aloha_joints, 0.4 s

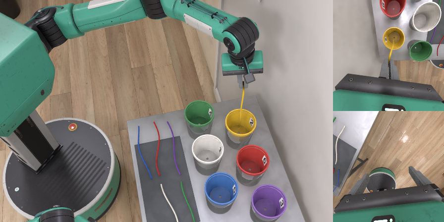R joints 92 41 -72 87 -90 109 -133, 644 -257 994, 0 0 -100, 0 -100 0, 110. L joints 107 35 -89 53 89 -102 -42, 763 377 1070, 11 7 -99, -86 -50 -13, 4. Torso joints 507. Camera 1005 -273 1996, -35 41 -84, 83 56 -7
[1.871, 0.608, -1.549, 0.933, 1.553, -1.781, -0.729, 0.03, 1.598, 0.713, -1.250, 1.524, -1.568, 1.908, -2.326, 1.00, 0.507]

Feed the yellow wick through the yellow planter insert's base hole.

[1.852, 0.611, -1.546, 0.945, 1.547, -1.766, -0.721, 0.00, 1.598, 0.713, -1.250, 1.524, -1.568, 1.908, -2.326, 1.00, 0.507]
